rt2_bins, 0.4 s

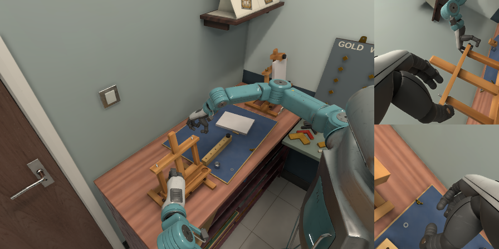R 595 -339 996, -6 9 -99, 95 -31 -8, 17, tips 17 23 107, 17 68 108, 6 44 74. L 600 35 1083, 42 -54 -73, -8 78 -62, 42, tips 15 -18 124, 24 -76 126, 6 -76 126. Base. Camera 418 425 1696, 22 -74 -64, -97 -24 -6

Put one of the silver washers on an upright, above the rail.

0 141 124 52 117 120 168 217 128 130 128 129 127 128 128 128 128 128 128 128 128 128 128 143 128 128 128 128 128 128 128 128 128 128 128 128
